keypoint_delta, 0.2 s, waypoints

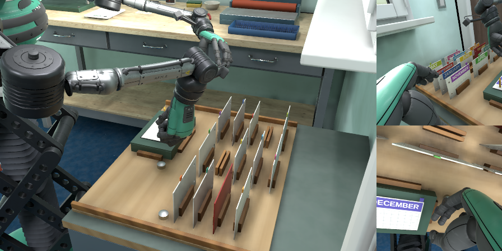R -68 477 781, -67 53 52, 28 83 -48, 14, tips 15 32 124, 24 61 126, 7 62 126, -10 41 66, -21 39 60. L 64 443 1107, -11 78 -62, -59 45 67, 96, tips 15 12 123, 21 -106 124, 4 -106 125, -13 -107 122, -28 -104 102. Base. Camera 580, 0 52 86, 100 0 0

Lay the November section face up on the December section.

R496460509519539490536539484t500500500i500500499m500500500r500500500l500499500 L500500500500500501500500500 B500500500
